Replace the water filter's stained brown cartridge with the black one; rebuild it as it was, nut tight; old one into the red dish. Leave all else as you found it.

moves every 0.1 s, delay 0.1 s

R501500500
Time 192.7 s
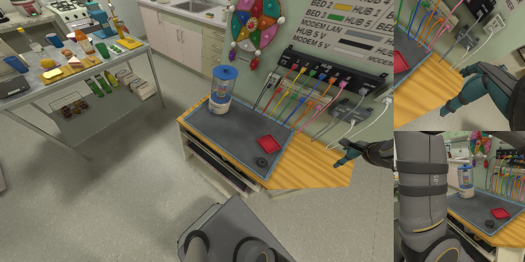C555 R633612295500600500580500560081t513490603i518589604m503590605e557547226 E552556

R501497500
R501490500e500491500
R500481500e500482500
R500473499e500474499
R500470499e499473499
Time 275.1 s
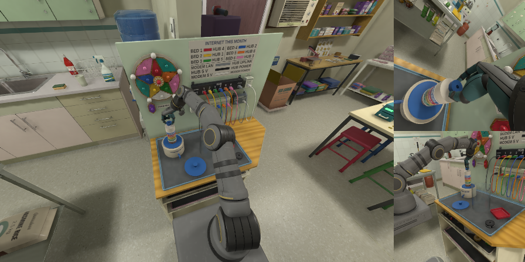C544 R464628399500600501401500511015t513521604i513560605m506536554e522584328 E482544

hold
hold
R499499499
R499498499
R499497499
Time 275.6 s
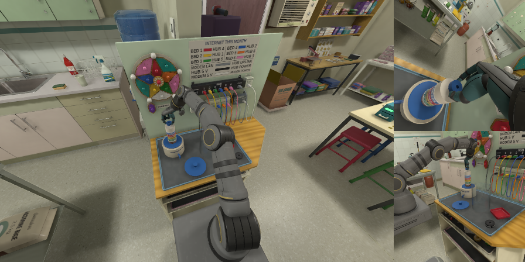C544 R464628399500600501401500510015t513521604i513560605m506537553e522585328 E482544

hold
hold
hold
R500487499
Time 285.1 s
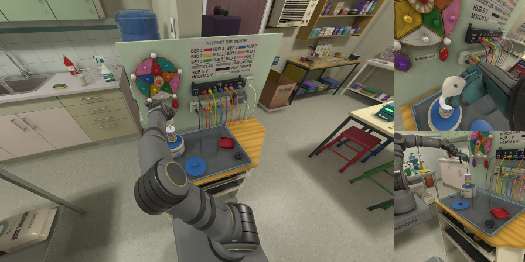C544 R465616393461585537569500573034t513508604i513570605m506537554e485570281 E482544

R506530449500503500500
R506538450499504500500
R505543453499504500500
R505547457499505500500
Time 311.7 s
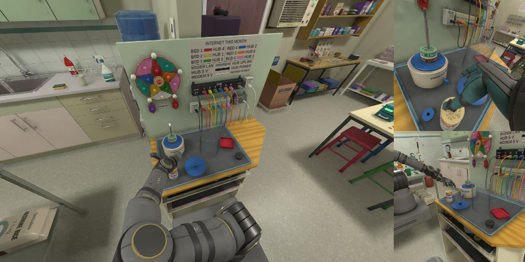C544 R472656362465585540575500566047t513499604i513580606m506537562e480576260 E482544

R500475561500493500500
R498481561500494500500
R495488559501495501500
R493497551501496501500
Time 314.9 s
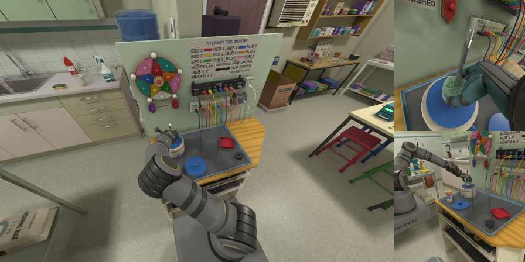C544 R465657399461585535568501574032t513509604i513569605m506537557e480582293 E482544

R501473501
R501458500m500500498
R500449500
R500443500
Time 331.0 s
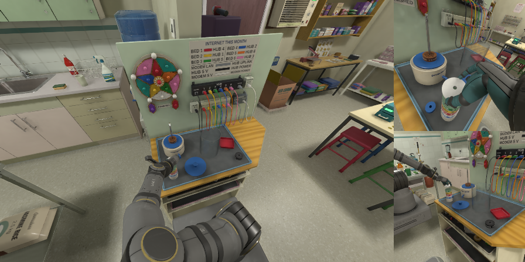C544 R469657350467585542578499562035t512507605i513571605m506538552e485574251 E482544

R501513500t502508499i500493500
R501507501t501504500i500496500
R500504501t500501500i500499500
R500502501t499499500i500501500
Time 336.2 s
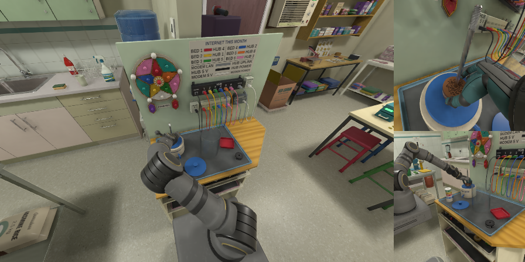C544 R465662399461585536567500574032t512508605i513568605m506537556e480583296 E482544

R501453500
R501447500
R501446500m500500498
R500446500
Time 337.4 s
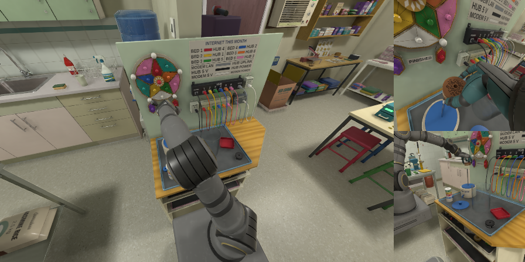C544 R473615399460585536567500574033t512507604i513568605m506537553e501561289 E482544

R568501504500498500500t502510499i500489499m500501499
R567507505500497500500
R567510506
R566513508500498500500
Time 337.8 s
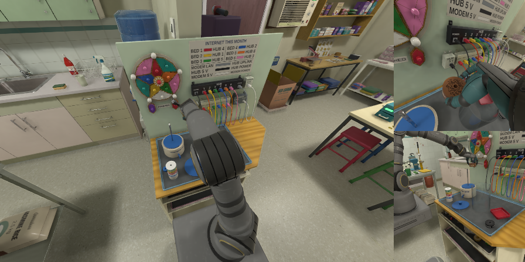C544 R499616400459584535564500577033t513507604i512568605m506538552e515555288 E482544

R566516509500498500500
R565519510500497500500
R564521511
R563524512500498499500t499511500
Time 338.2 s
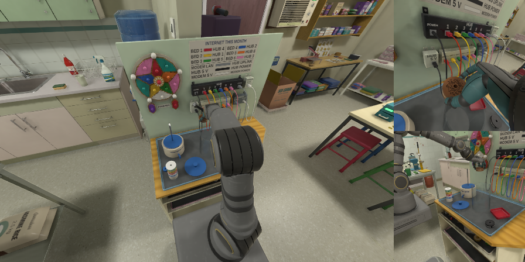C544 R521622402458584533562500578033t513507604i512567605m506538552e524554292 E482544

R562528512500498499500
R560532513500497500500
R558536513500497500500
R554540514
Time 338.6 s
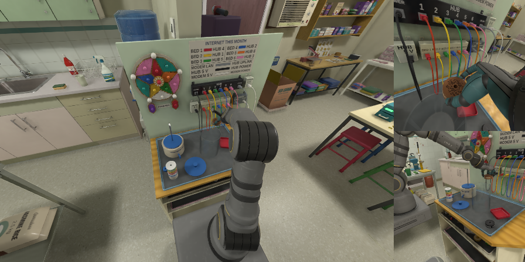C544 R541633406457585532560500580033t512507605i512567605m506538552e537558301 E482544

R550544513500498500500
R543550512500498500500
R537554511
R528559509500499500500
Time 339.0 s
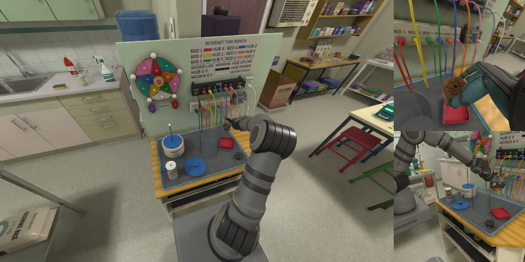C544 R557650410457585530558500582033t512507605i512568605m506538552e555568309 E482544

R521560507
R512553504
R507542502
R502526501
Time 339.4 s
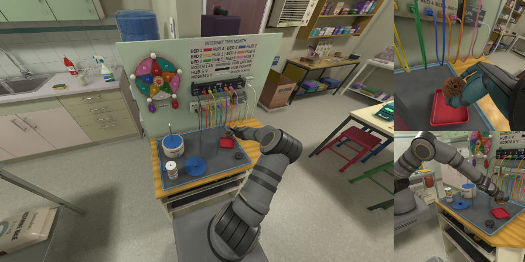C544 R563668412456585530557500582033t512507605i512568605m506538552e566580313 E482544

R501515500
R499507500
R500505500
R500503500
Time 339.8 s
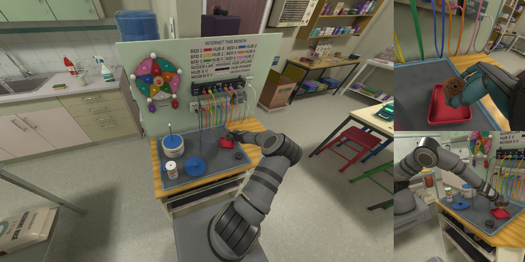C544 R563674412456585530557500582033t512507605i512568605m506538552e570586314 E482544

R500502500
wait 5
R499500500
R498500500
hold
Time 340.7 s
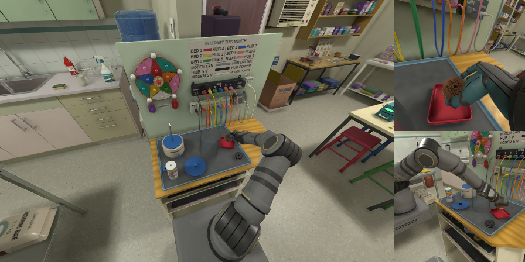C544 R563674412456585530557500582033t512507605i512568605m506538552e570586314 E482544

hold
hold
R500511500501499500500
R499522500
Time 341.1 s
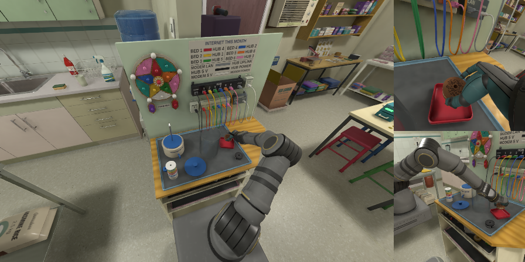C544 R563675412456585530557500582033t512507605i512568605m506538552e571587314 E482544

R499530500
R499529501500500500500
R500523500
R500516500t500508500i501492500
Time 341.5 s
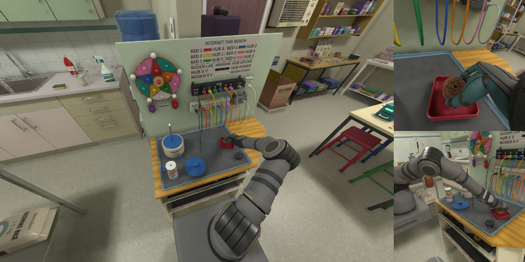C544 R562685412456585530557500582033t512507605i512568605m506538552e574596315 E482544

R500509500t500503500i500497500
R500505500t500499500i500501500
Rt500499500i500501500
Rt500498500i500502500
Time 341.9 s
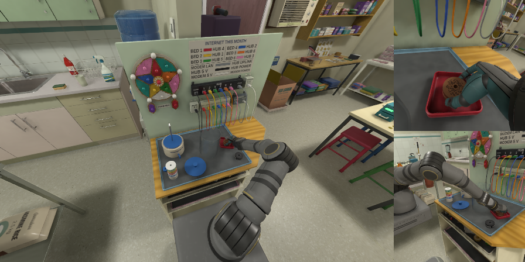C544 R562688412456585530557500582035t512506605i512569605m506538552e575598316 E482544

Rt500498500i500502500
Rt500495500i500506500m500500502
Rt500497500i500506500m500499505
Rt501499500
R500499500t501498500i501504500m500500505
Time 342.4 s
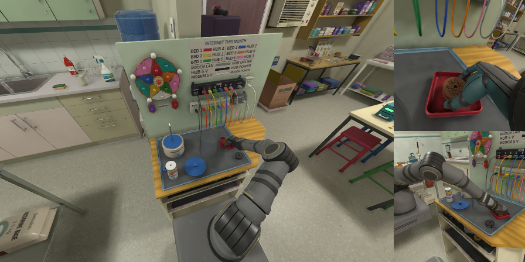C544 R562688412456585530557500582042t512502605i512575605m506537556e575598316 E482544

R502494499t501497500i501504500m500500505
R505489497
R508484494m500500503
R510482492
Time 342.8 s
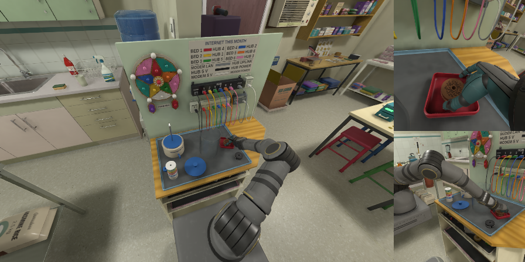C544 R564685411456585530557500582047t513499605i513579605m506537561e575596314 E482544

R514483484
R518487475500499500500
R524493461500498500500
R528496452500497500500
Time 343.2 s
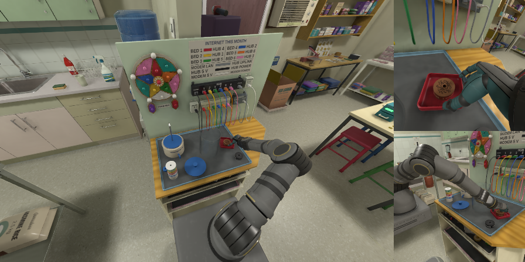C544 R568680405456585530556500583047t513499605i513579605m506537562e578592309 E482544

R530499446500497500500
R528501446
R522504455500498500500
R515506466
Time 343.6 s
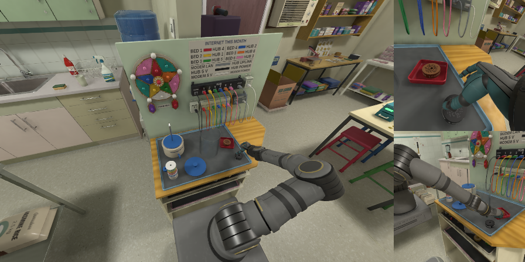C544 R578680387456585529554499584047t513499605i513579605m506537562e587591292 E482544

R508505482
R503503492
hold
hold
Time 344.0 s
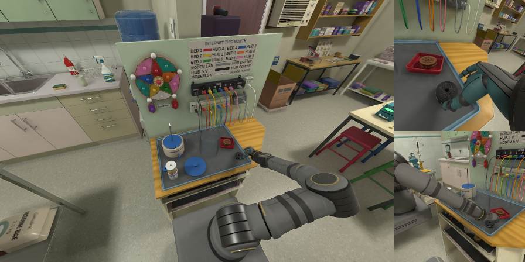C544 R581681380455585529553499585047t513499605i513579605m506537562e590592283 E482544

hold
R497506502499500500500
R493513504
R491517505
R492516505t500502500i500497500
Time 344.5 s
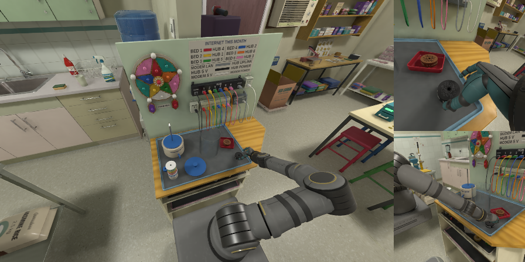C544 R580684380455585528553500585047t513499605i513579605m506537562e591593285 E482544

R493513504t500505500i500495500
R494510504i500495500
R496506503t500504500i500495500
Rt500504500i500495500
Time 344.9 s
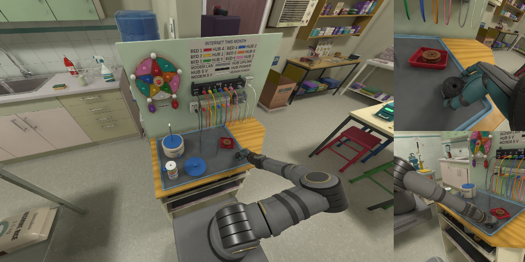C544 R577689382455585528553500585040t513503605i513574605m506537562e591598287 E482544

Ri500495500
Rt500503500i500495500
Rt500503500i500495500
Rt500499500i500499500
Rt500504500i500495500m500500499
Rt500509500i500491500m500500497
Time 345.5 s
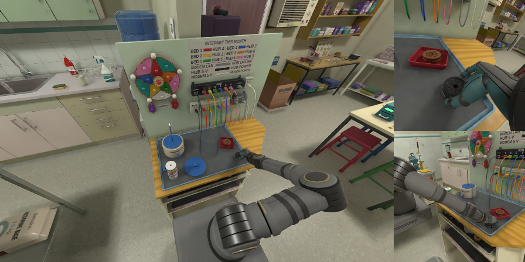C544 R577689382455585528553500585035t513506605i513569605m506537562e591598287 E482544

Rt500512500i500490499
Rm500500497
Rt500512499i501489498m500500497
hold
Ri501489499m500500497
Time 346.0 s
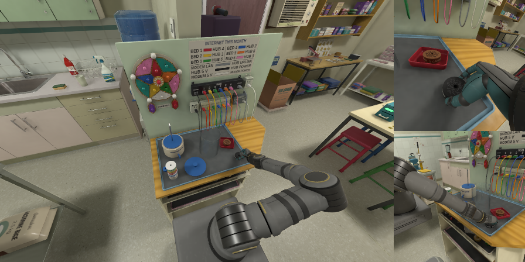C544 R577689382455585528553500585033t513507605i512568605m506537558e591598287 E482544

hold
R499495500
R499488500m500500498
R497471500
R495455500500501500500
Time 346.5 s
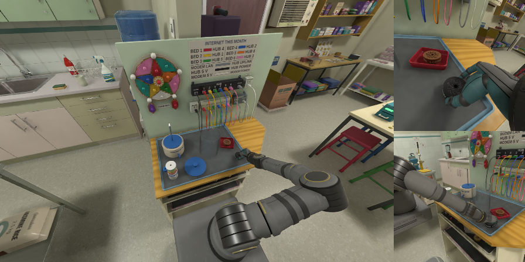C544 R577686382455585528553500585033t513507605i512568605m506537554e590594287 E482544

R488442500
R481438500500502501500
R471438501500502501500
R464441501500503500500
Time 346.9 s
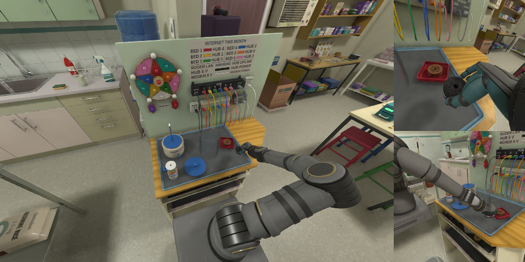C544 R574670382456585529554500584033t512507605i512568605m506537554e584580286 E482544

R457446501499503500500
R453450502499503500500
R449454503
R447458504500502500500
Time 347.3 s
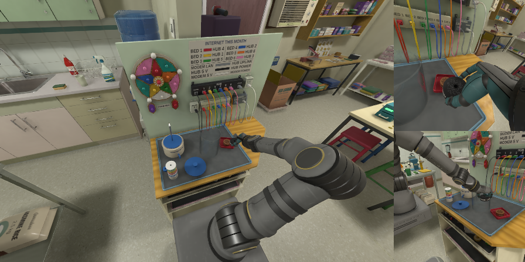C544 R560650382457585530558500582033t512507605i512568605m506537554e566562285 E482544

R452467503500502500500
R460475503500502500500
R466481504500502500500
R468482504
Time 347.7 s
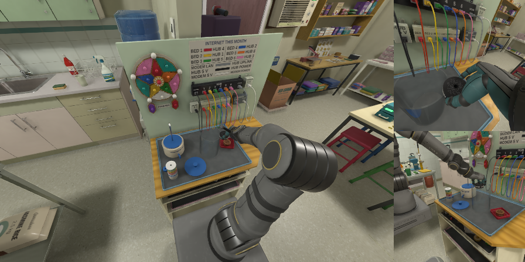C544 R542637384458585531560500580033t512507605i512568605m506537554e541552283 E482544

R469482504500501500500
R471483504500501500500
R471485504500502500500
R470486505
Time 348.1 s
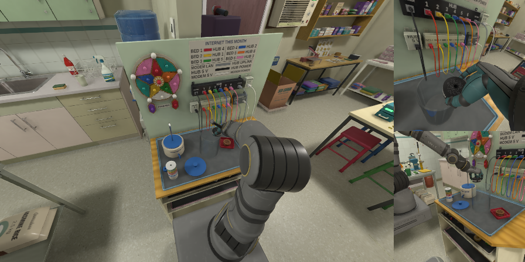C544 R532631385458585532561500579033t512507605i512568605m506537554e533551281 E482544

R460483506500503500500
R450479508500503500500
R440477510500504500500
R436477511
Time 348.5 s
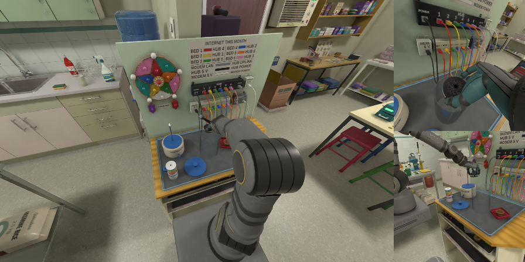C544 R520625387459585533563501578033t512507605i512568605m506537554e530551280 E482544

R435479512501503500500e490503516
R435481512501503501500
R434484513
R434487514500502500500
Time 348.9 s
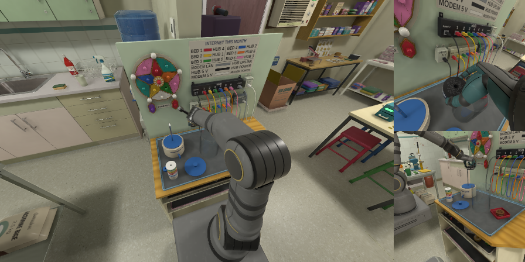C544 R497618391460585535566500575033t512507605i512568605m506537554e528552286 E482544

R434492515500501500500
R437498515
R449508512
R465516509
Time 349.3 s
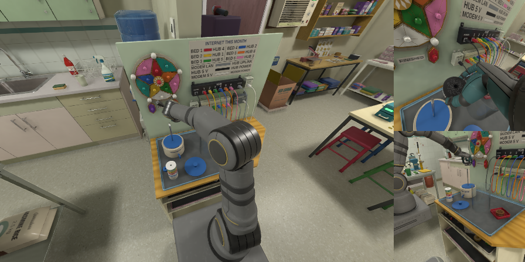C544 R474615397461585535567500574033t512507605i512568605m506537554e521557297 E482544

R482519505
R493517502
R499512501
R501508500
